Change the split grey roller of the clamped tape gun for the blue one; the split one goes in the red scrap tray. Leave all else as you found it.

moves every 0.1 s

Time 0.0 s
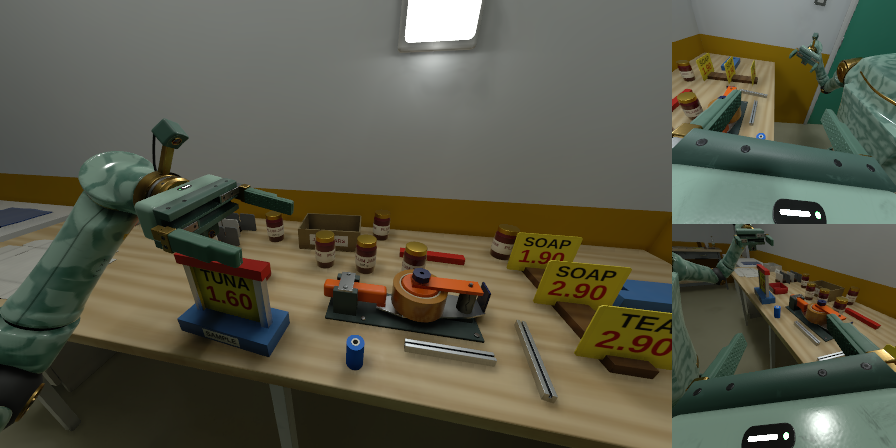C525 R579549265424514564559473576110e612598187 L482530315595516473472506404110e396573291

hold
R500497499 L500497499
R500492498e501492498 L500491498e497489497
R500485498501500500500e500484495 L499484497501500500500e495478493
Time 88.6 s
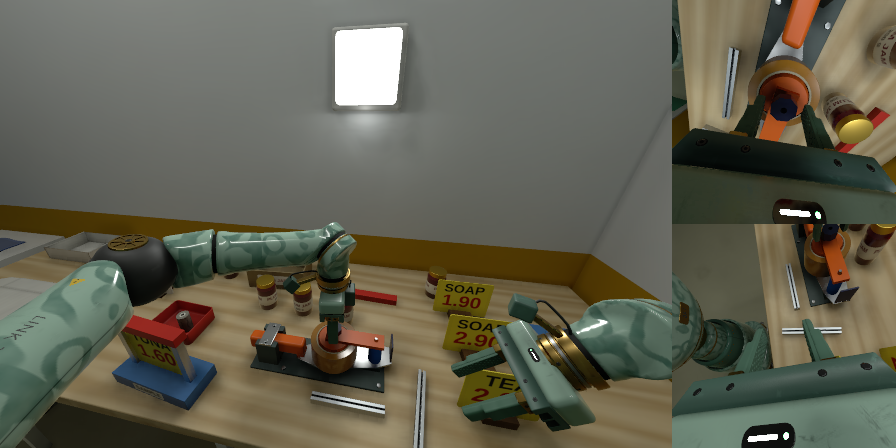C525 R545594302430571511516500599049e632539244 L500611346500600500502500600050e434545314

L500501499500489500500
L500500499
L500500500500500500500
L500500500500500500460
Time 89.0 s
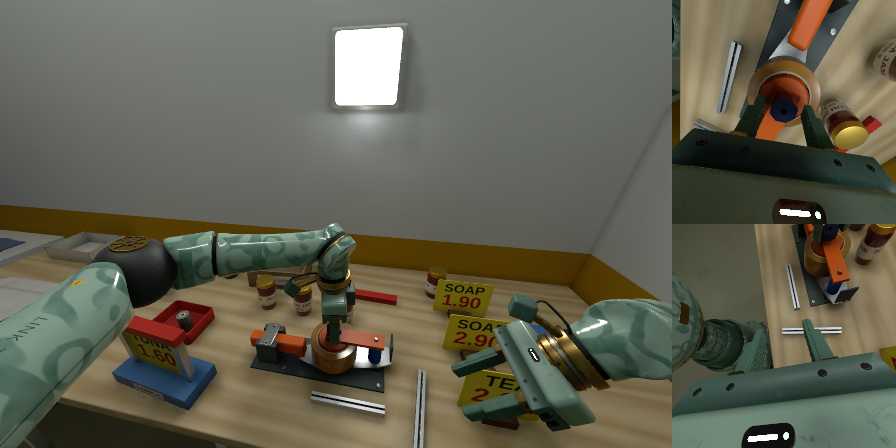C525 R545594302430571511516500599049e632539244 L500611346500600500496500600050e434546314

L500499500500500500460
L500499499500500500460
L500499500500500500490
L500499500500504500490
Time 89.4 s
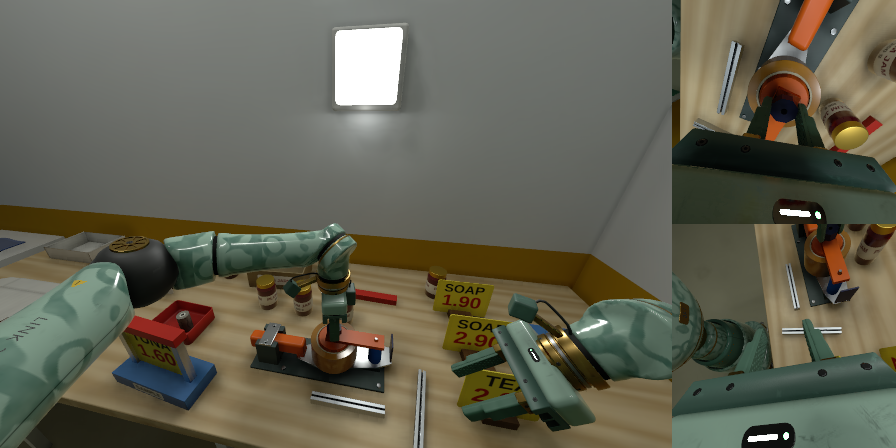C525 R545594302430571511516500599049e632539244 L500611346500600500496500600032e434546314

L500499500501522500490
L500499500501541500500
L500499500501550500500
L500499500501551500500
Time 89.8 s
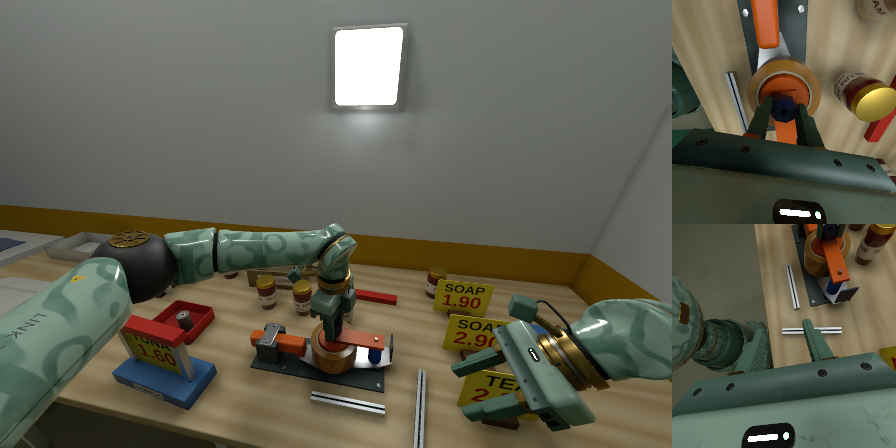C525 R545594302430571511516500599049e632539244 L500611346500600499554501584032e435544314

L500499500501552500500
L500499500501553499500
L500499500501553499500
L500499500502552499500
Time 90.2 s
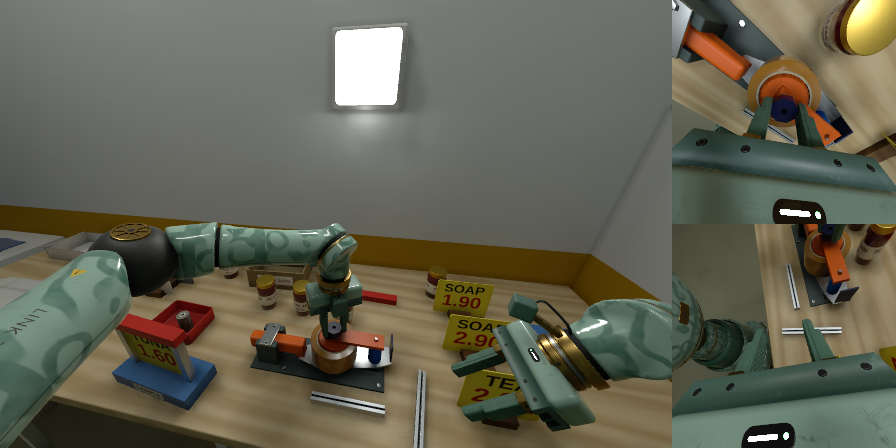C525 R545594302430571511516500599049e632539244 L499611346499600499598501521032e436541314

L500500500501551499500
L500500500501551498500
L500500500501553498500
L500500499501552498500
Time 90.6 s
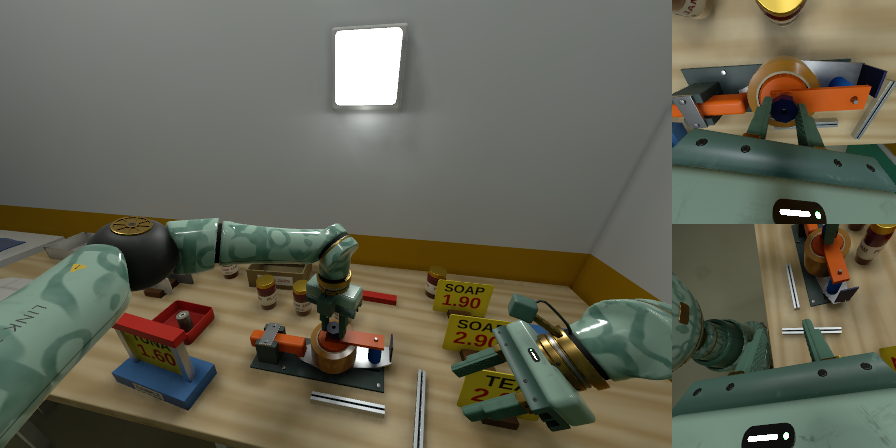C525 R545594302430571511516500599049e632539244 L499611346498600500584501446032e437539314

L501500499501552498500
L501500499500552498500
L501500499500552498500
L501500499500552498500
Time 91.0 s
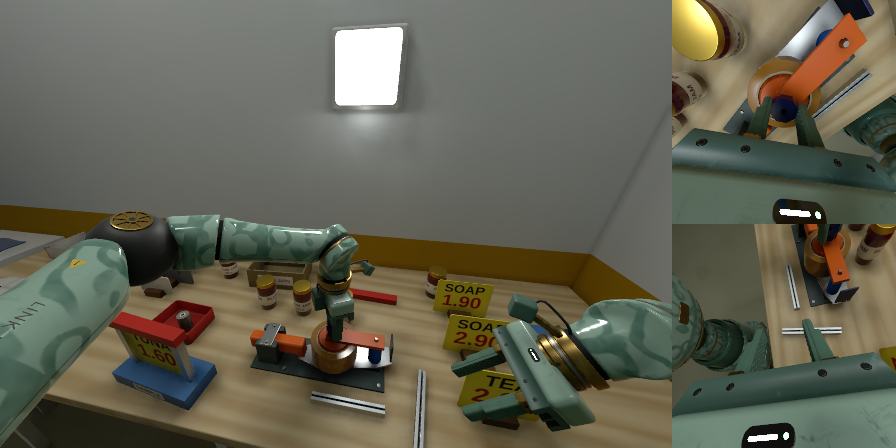C525 R545594302430571511516500599049e632539244 L499611346498600500521501402032e437537314

L501500499500551498500
L501500499500551498500
L501500499500552498500
L501500499499552498500
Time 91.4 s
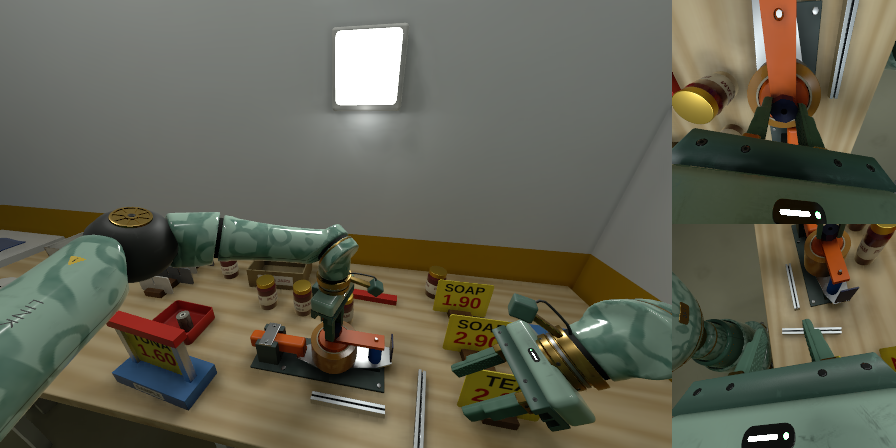C525 R545594302430571511516500599049e632539244 L499611346499600501446500416032e438535314

L501500499499553498500
L501500499500552499500
L501500499500552499500
L501500499500549499500
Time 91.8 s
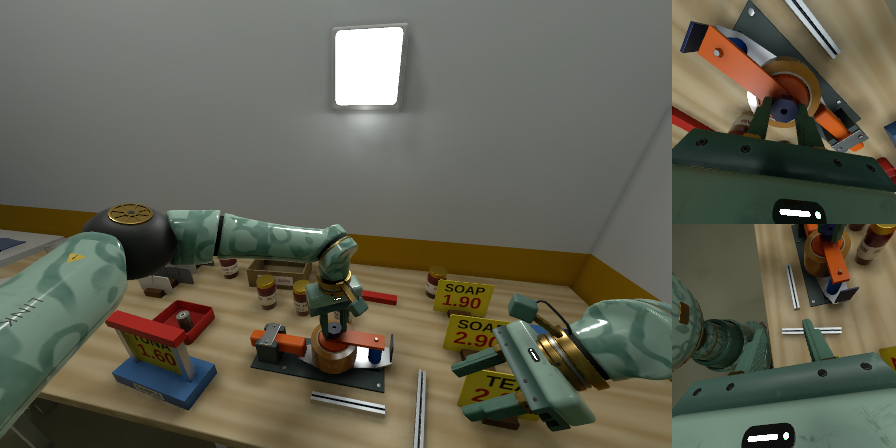C525 R545594302430571511516500599049e632539243 L499611346499600501402499478032e438534314

L500500499500530499500
L500500499499511499500
hold
hold
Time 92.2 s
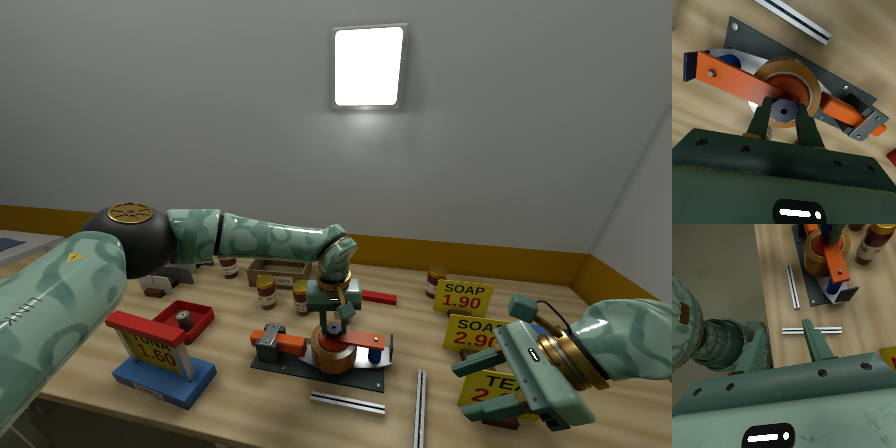C525 R545594302430571511516500599049e632539244 L499611346499600500400499496032e438534314

L501500499499500499518
hold
L500500499
hold
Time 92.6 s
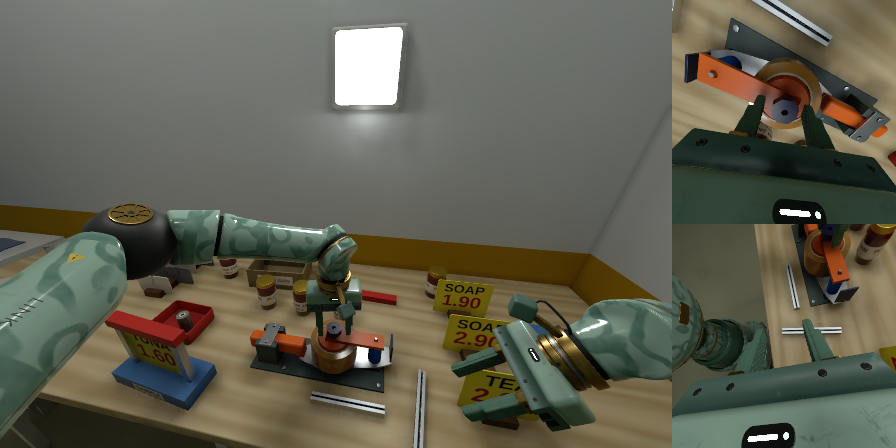C525 R545594302430571511516500599049e632539243 L500611346500600500400500496050e438534314

L499500499500496500500
L500499500500477500500
L500498500500456500500
L500498500500446500500
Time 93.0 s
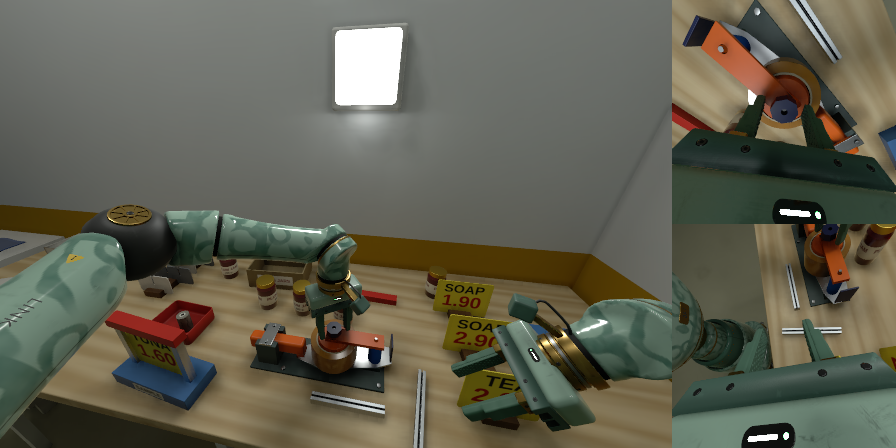C525 R545594302430571511516500599049e632539243 L500611346500600500412500453050e437534314

L500498499499445500500
L499498499499445500500
L499498500500445500500
L500498500500445500500
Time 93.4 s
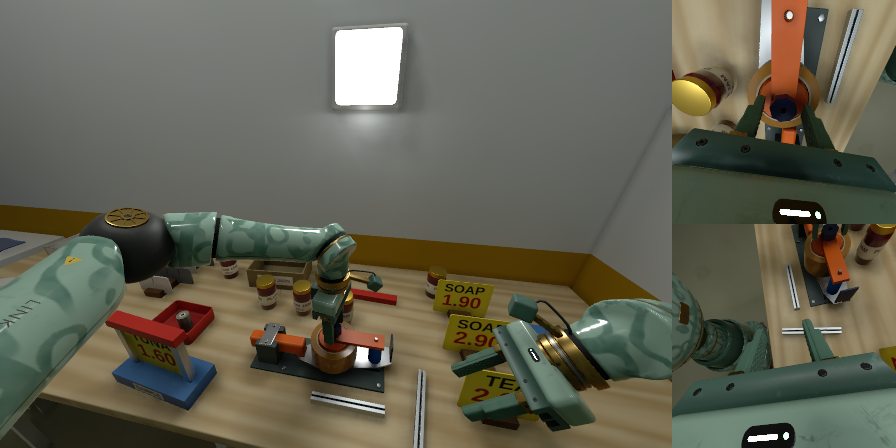C525 R545594302430571511516500599049e632539243 L499610346500600500475500403050e436535314

L500499500499446500500
L500499499499445500500
L500499499499445500500
L500499500499444501500
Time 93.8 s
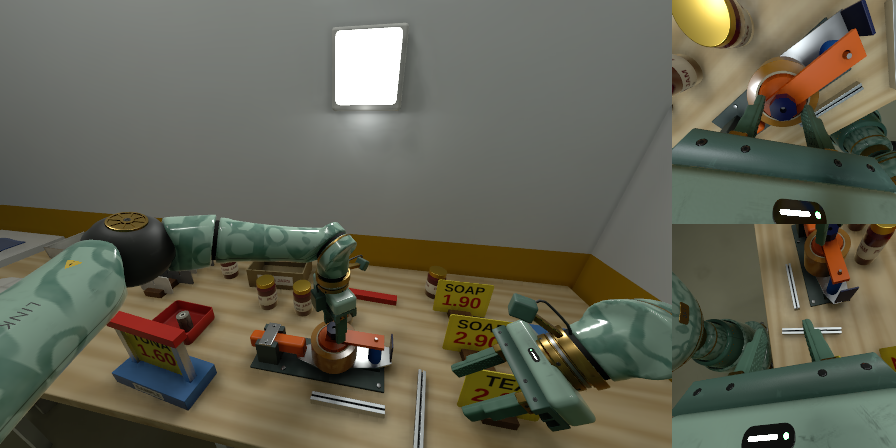C525 R545594302430571511516500599049e632539244 L500610346500600500554500416050e436537314

L500500500500444501500
L500499500500445500500
L499499499500445500500
L499500499499446500500
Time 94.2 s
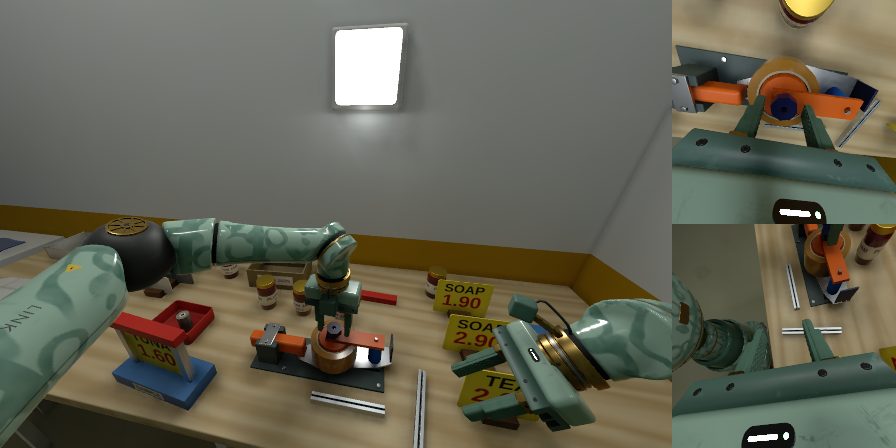C525 R545594302430571511516500599049e632539244 L500610346500600500599500484050e435539314

L500500500499445500500
L500499500500445500500
L500499499500445500500
L500500499499445500500
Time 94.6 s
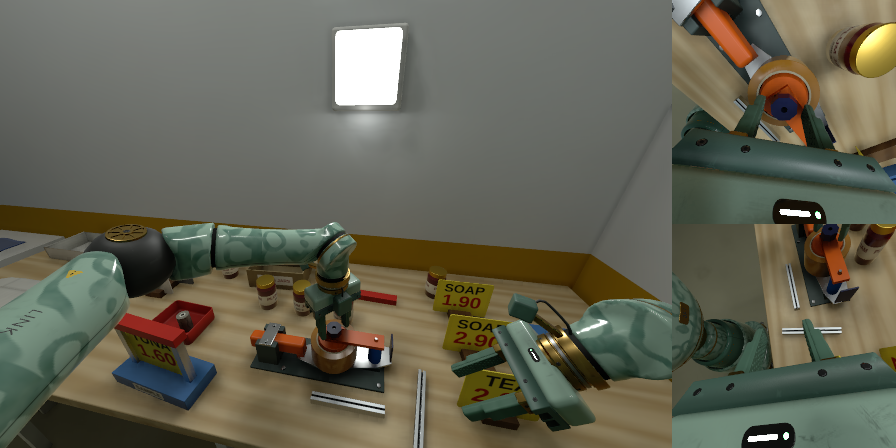C525 R545594302430571511516500599049e632539244 L500610346500600500578500562050e434542314

L500500500499445500500e501503501
L500500500499445501500
L500500499499448500500
L499501499500460500500
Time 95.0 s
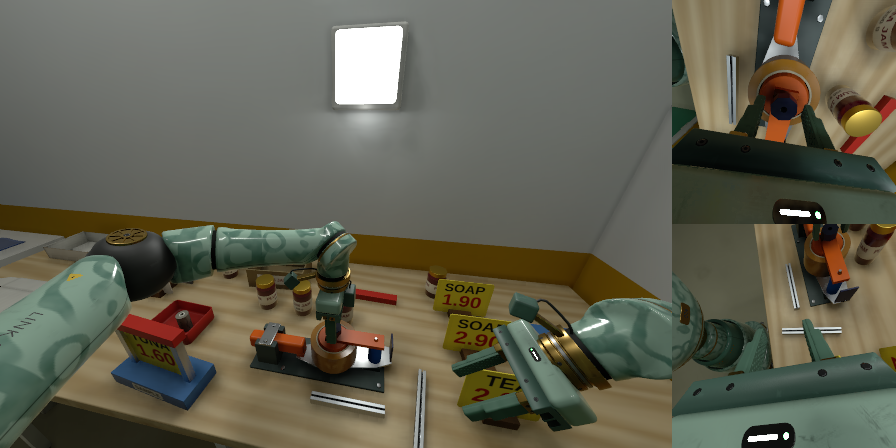C525 R545593302430571511516500599049e632538243 L500610345500600500512500599050e434543314

L499502500500475500500
L500501500500488500500
hold
hold
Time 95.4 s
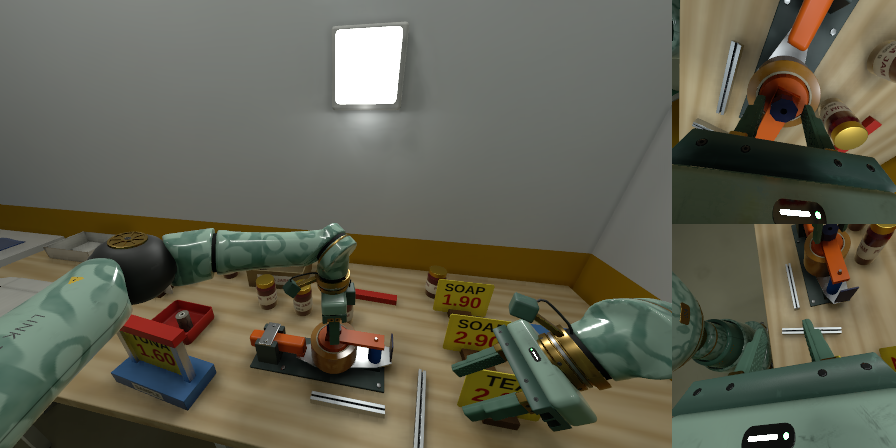C525 R545593302430571511516500599049e632538243 L499611346500600500495500600050e434544314

L500499499500501500460
L500500500500500500460
L500500500500500500460
L500500500500500500490
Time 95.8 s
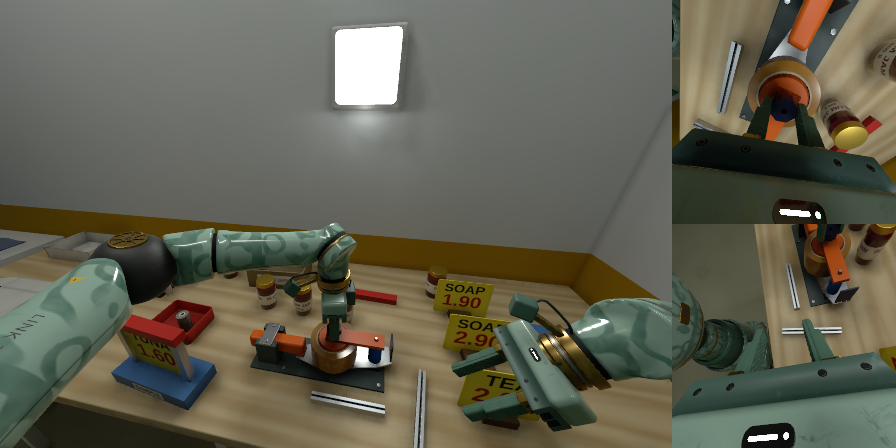C525 R545593302430571511516500599049e632538243 L500611346500600500496500600032e434544314

L500500500500504500490
L500500500500522500490
L500500500500541500500
L500500500501550500500
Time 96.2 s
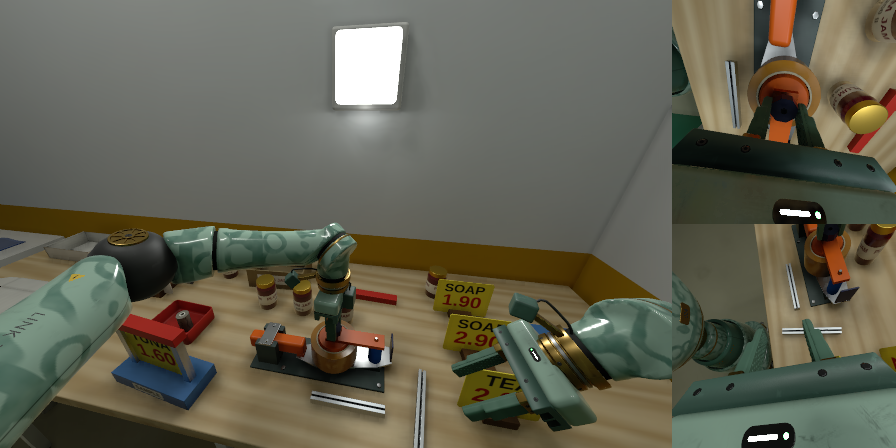C525 R545593302430571511516500599049e632538243 L500611346500600500537500593032e435543314

L500500499501552500500
L500500499501552500500
L500500499501552499500
L500500499501552499500
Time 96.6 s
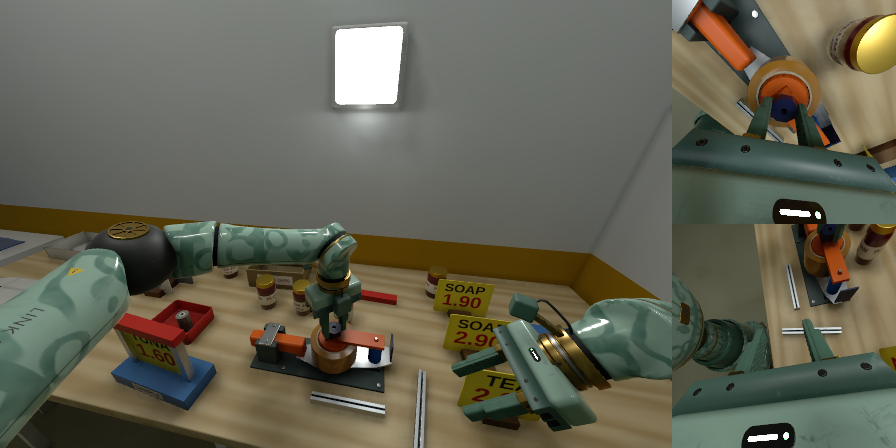C525 R545593302430571511516500599049e632538243 L499611345499600499592501540032e435540314

L500500499501552499500
L500500499501552499500
L500501499501552499500
L500501499501552498500
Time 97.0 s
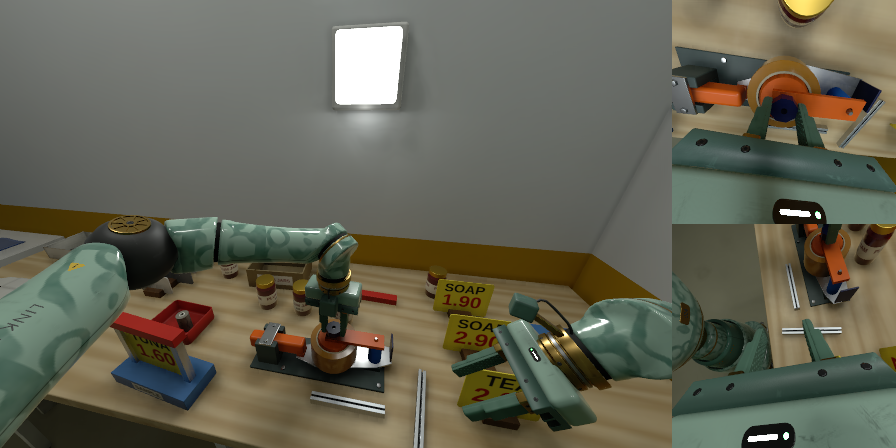C525 R545593302430571511516500599049e632538243 L499611346499600499593501463032e436538314

L500501499501552498500
L500501499501552498500
L501501499501552498500
L501501499500552498500
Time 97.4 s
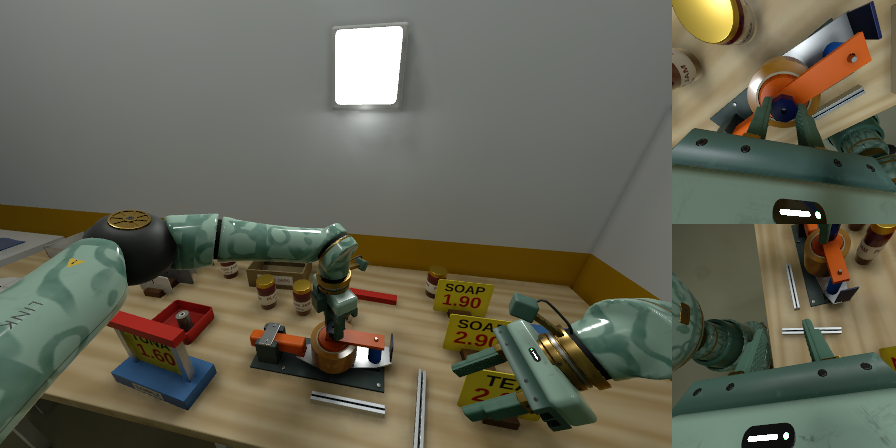C525 R545593302430571511516500599049e632538243 L499611346499600500540501408032e437536314

L500501499500552498500
L500501499500552498500
L500501499500552499500
L500501499500552499500
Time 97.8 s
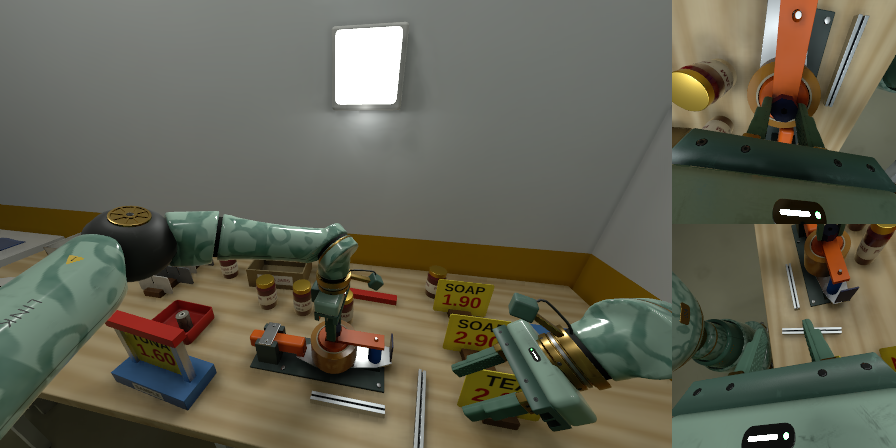C525 R545593302430571511516500599049e632538243 L499611346499600500463500407032e437535314

L501501499500552499500
L501501499500551499500
L500501499500551499500
L500501499500552499500
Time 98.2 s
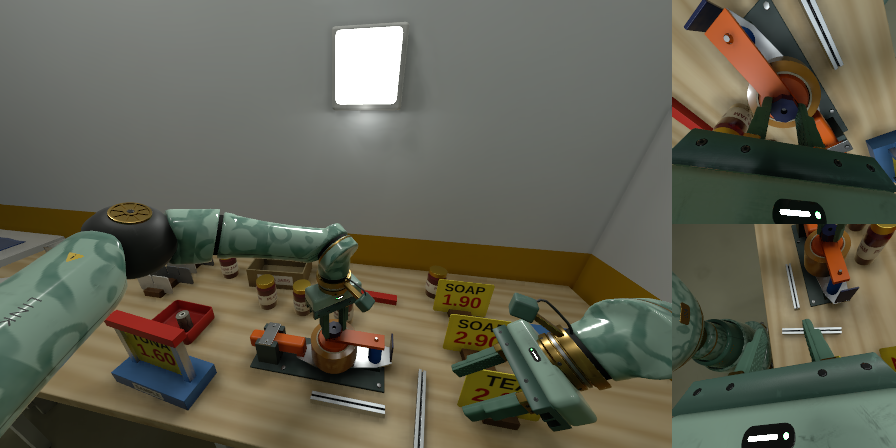C525 R545593302430571511516500599049e632538243 L499611346499600500408499460032e438534314

L500501499500549499500
L501501499500530499500
hold
hold
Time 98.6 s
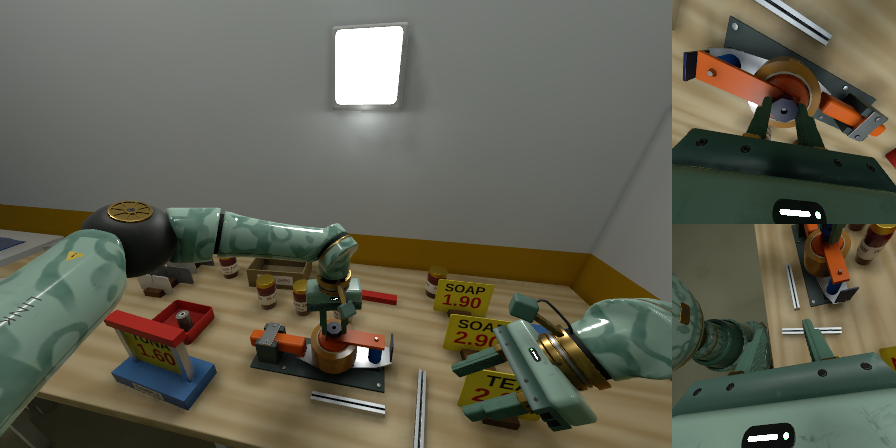C525 R545593302430571511516500599049e632538243 L499611346499600500400499496032e438533313

L500501499500500499500
hold
L500501499500500499518
hold
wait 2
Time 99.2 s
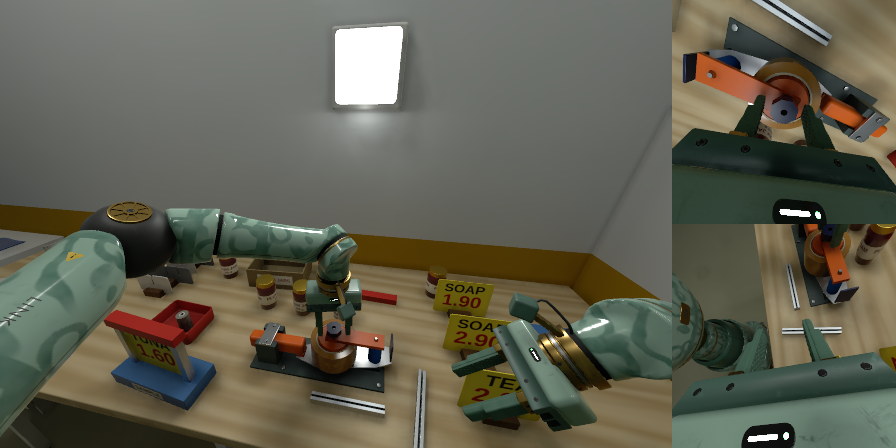C525 R545593302430571511516500599049e632538243 L499611346500600500400500496050e438533313

L500499499500496499500
L500499499500477500500
L500499500499456500500
L500498500499447500500
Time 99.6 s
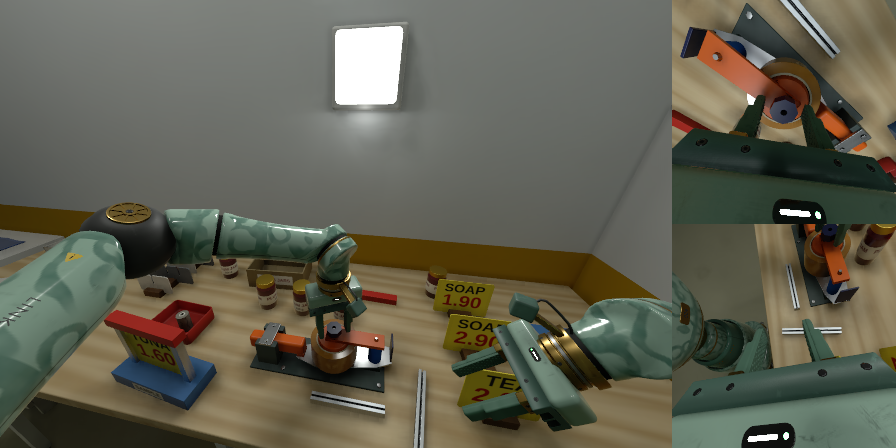C525 R545593302430571511516500599049e632538243 L500611346500600500407500463050e437534314

L500498500499445500500
L500498499500444500500
L499499499500445500500
L500499500499446500500
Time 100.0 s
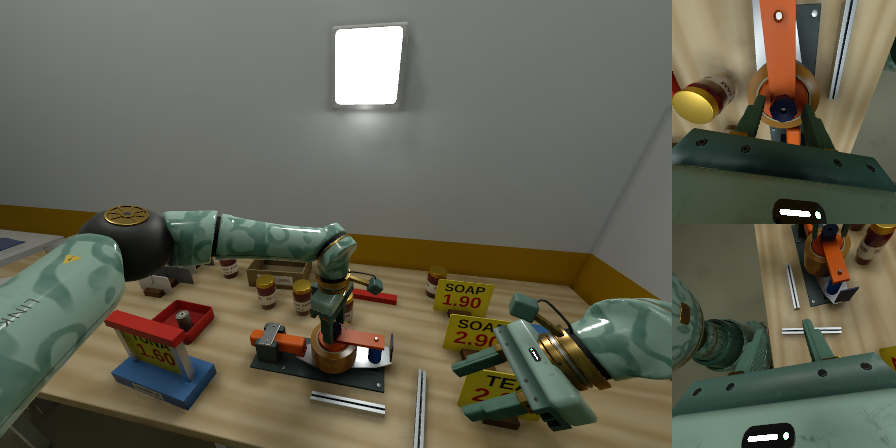C525 R545593302430571511516500599049e632538243 L499610346500600500465500406050e436535314

L500498500499445500500
L500498499500445500500
L500499499500445500500
L500500500499444500500
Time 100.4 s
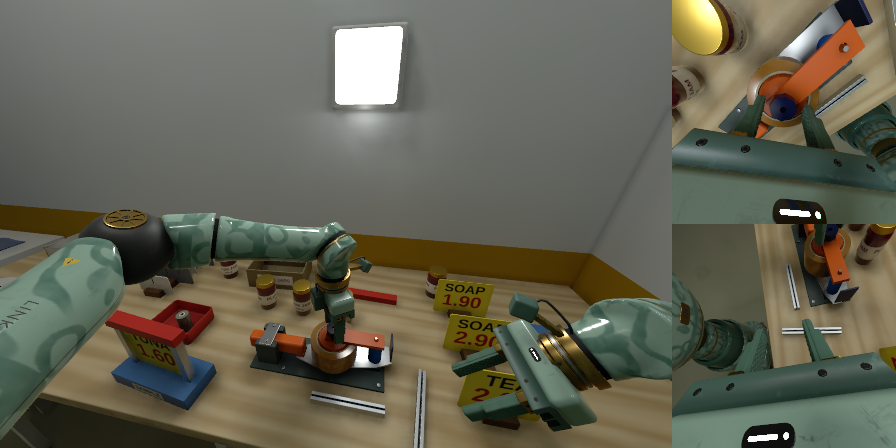C525 R545593302430571511516500599049e632538243 L500610345500600500546500411050e436536314

L500500500499445500500
L499500499499446501500
L499499500499446501500
L500499500500445500500
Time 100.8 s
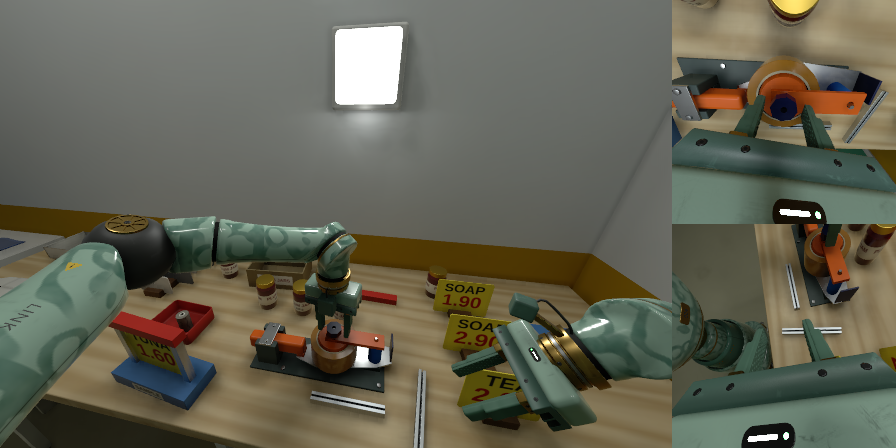C525 R545593302430571511516500599049e632538243 L499610346500600500597500474050e436538314

L500499499500446500500
L500499499500445500500
L500500500499444500500
L500500500499446500500
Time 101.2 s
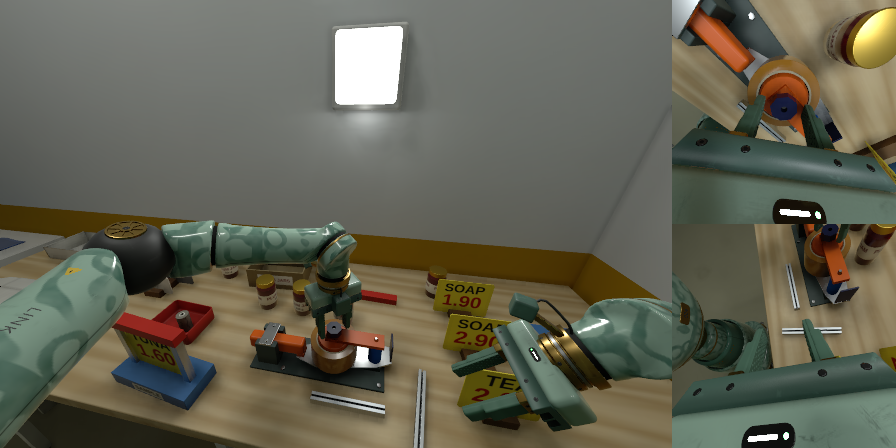C525 R545593302430571511516500599049e632538243 L500610346500600500584500554050e435541314

L499500500499445500500
L500500499500445500500
L500501499500448501500
L500501499499460500500
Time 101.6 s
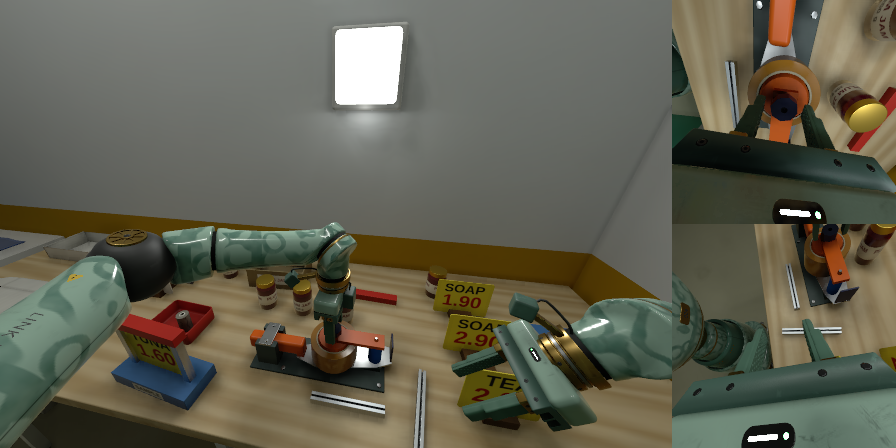C525 R545593302430571511516500599049e632538243 L500610345500600500518500598050e434544314

L500501500500476500500
L499501500500488500500
hold
hold
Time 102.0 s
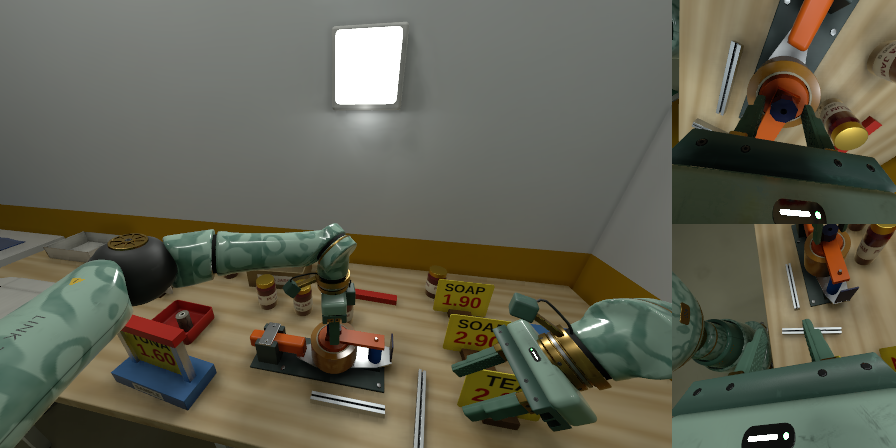C525 R545593302430571511516500599049e632538243 L499611346500600500495500600050e434545314

L500500499500501500460
L500500499500501500460
L500499500500500500460
L500499500500500500490
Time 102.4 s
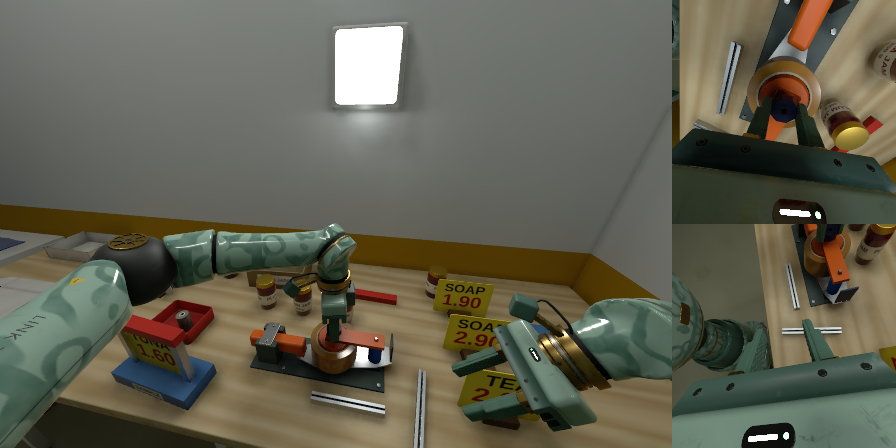C525 R545593302430571511516500599049e632538243 L500611346500600500496500600032e434545314

L500499500500504500490
L500499500500522500490
L500499500501541500500
L500499499501550500500
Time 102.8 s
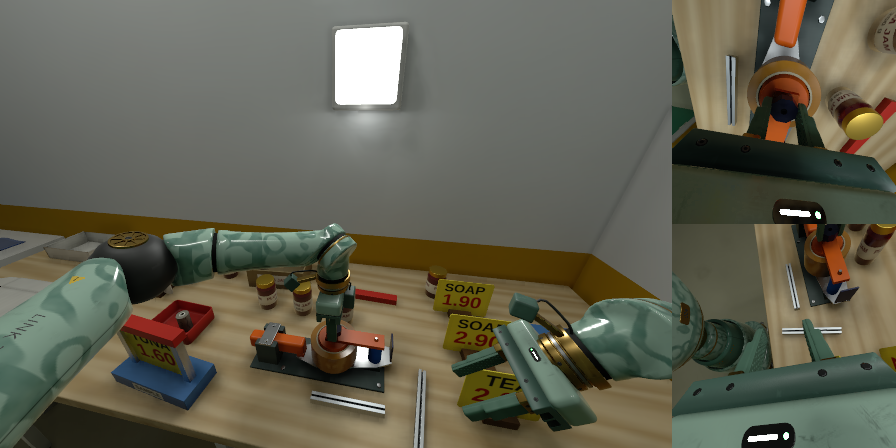C525 R545593302430571511516500599049e632538243 L499611346500600500527500596032e434544314

L500500499501552500500
L500500499501552500500
L500500499501552499500
L500500499501552499500
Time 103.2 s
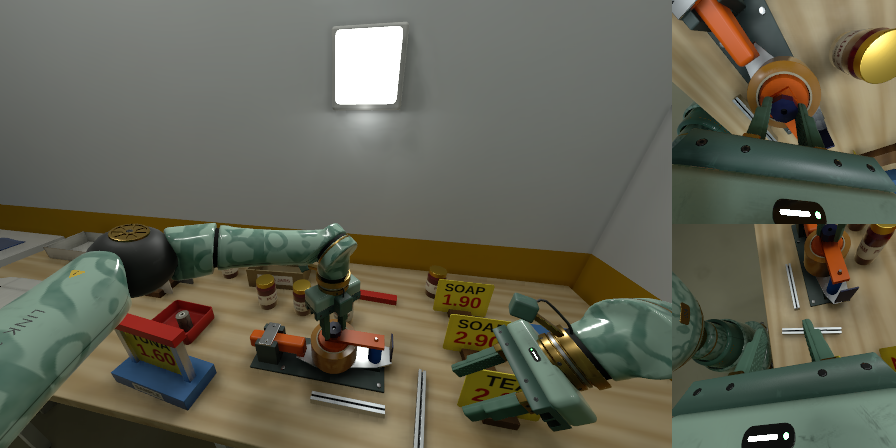C525 R545593302430571511516500599049e632538243 L499611346499600499587501549032e435541314

L500500499501552499500
L500500499501552499500
L500500499501552499500
L500500499501552498500
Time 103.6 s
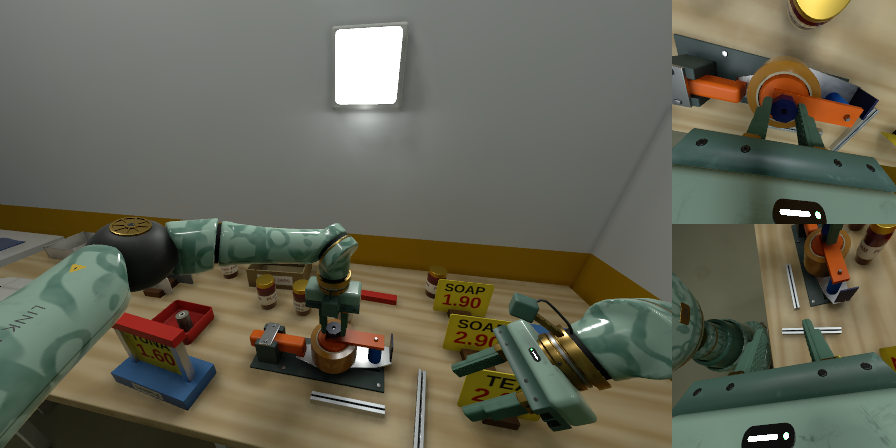C525 R545593302430571511516500599049e632538243 L499611346498600499596501473032e436539314

L500500499501552498500
L500500499501552498500
L500500499501552498500
L500500499500552498500
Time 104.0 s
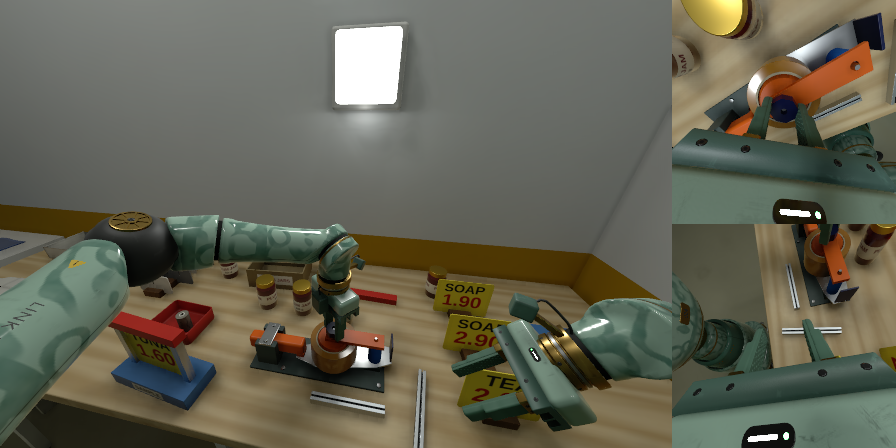C525 R545593302430571511516500599049e632538243 L499611346498600500549501413032e437537314

L500500499500552498500
L500500499500552498500
L500500499500552498500
L500501499500552499500
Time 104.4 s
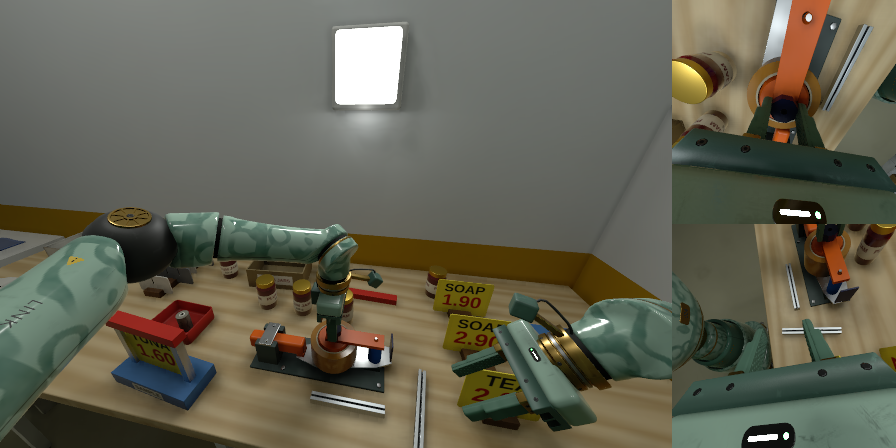C525 R545593302430571511516500599049e632538243 L499611346499600500473500404032e437535314

L500501499500552499500
L500501499500552499500
L500501499500552499500
L500501499500551499500
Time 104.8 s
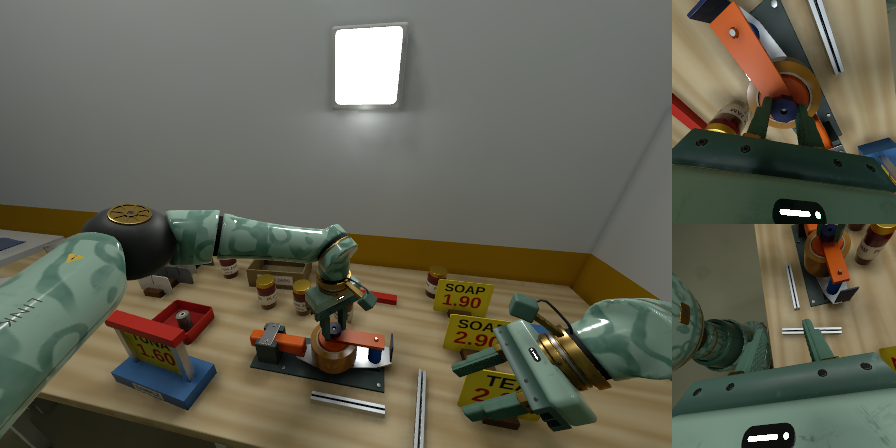C525 R545593302430571511516500599049e632538243 L499611346499600500413499451032e438534314

L500501499500548499500
L500501499500531499500
hold
hold
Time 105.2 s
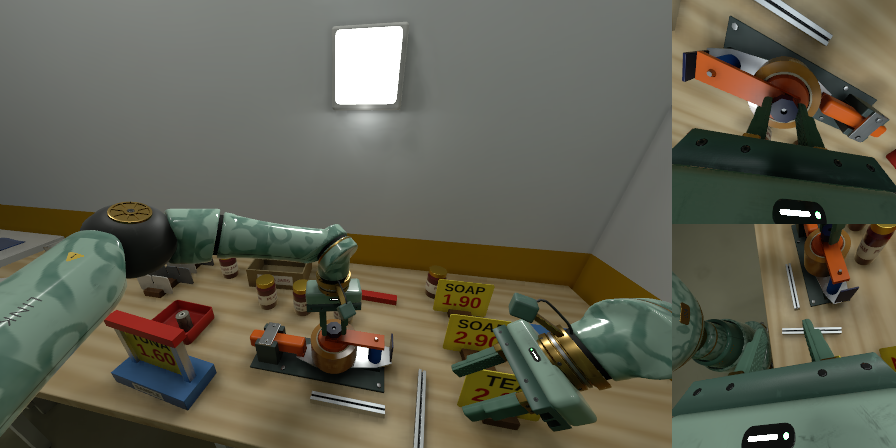C525 R545593302430571511516500599049e632538243 L499611346499600500400499496032e438533314

hold
L500501499500500499518
hold
hold
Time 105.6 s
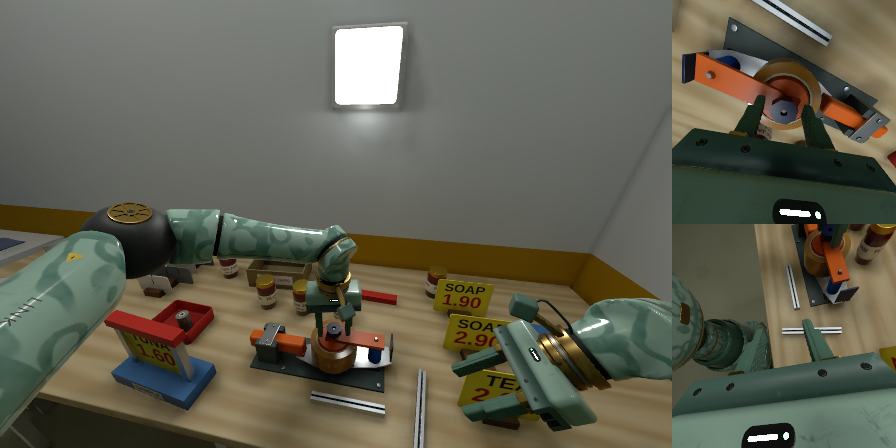C525 R545593302430571511516500599049e632538243 L499611345500600500400500496050e438534314

L500499500
L500499500500488500500
L500498500499468500500
L500498499499455500500
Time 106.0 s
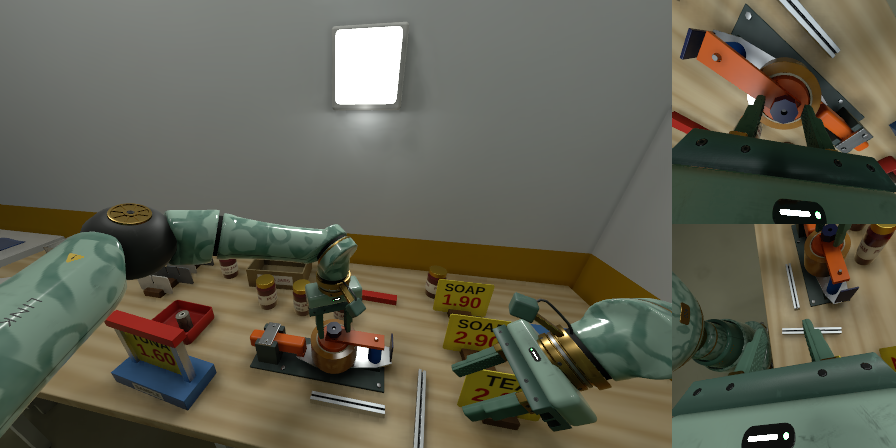C525 R545593302430571511516500599049e632538243 L499611346500600500406500466050e437534314

L500498499500451500500
L500498499500450500500
L500498500499450500500
L500499500499450500500
